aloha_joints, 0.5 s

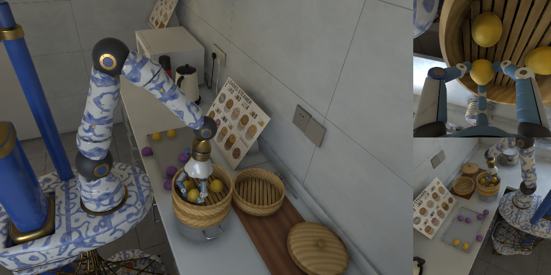R joints -19 14 -38 127 -3 50 8, 347 -123 203, -18 -13 -97, 90 -41 -11, 42, tips 0 -29 146, 25 15 146, -25 14 146. Torso joints 580. Base. Camera 121 -741 968, 31 72 -62, 93 -37 3
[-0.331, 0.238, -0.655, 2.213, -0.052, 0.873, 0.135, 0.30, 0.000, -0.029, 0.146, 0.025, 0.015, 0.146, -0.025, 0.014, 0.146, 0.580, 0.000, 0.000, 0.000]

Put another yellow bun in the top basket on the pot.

[-0.349, 0.288, -0.691, 2.239, -0.006, 0.810, 0.089, 0.31, 0.000, -0.031, 0.146, 0.027, 0.015, 0.146, -0.026, 0.015, 0.147, 0.580, 0.000, 0.000, 0.000]
